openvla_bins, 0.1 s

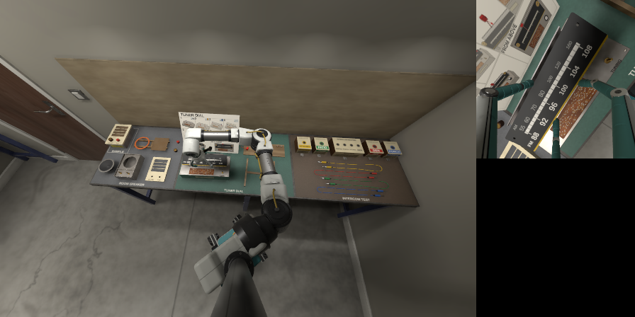R -229 23 1080, 3 26 97, -6 96 -26, 106, tips 0 -58 200, 52 30 199, -51 31 199. Base. Head -35 62. Camera 1079, 0 -46 -89

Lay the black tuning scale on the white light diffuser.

128 128 128 128 128 128 133 128 128 128 128 129 128 128 128 128 128 128 128 128 128
